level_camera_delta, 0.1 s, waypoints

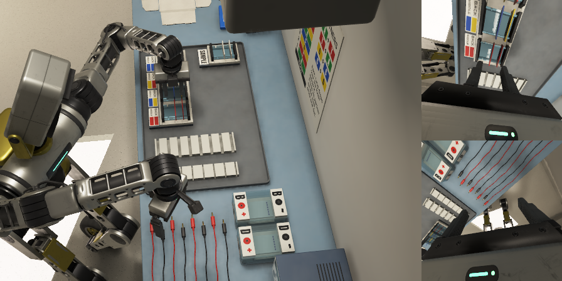R -99 1227 612, 0 100 0, -42 0 -91, 110. L -123 1411 1157, 0 100 0, 99 0 11, 40. Base. Camera 1559, 0 83 56, 100 0 0

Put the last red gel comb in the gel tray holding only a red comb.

done
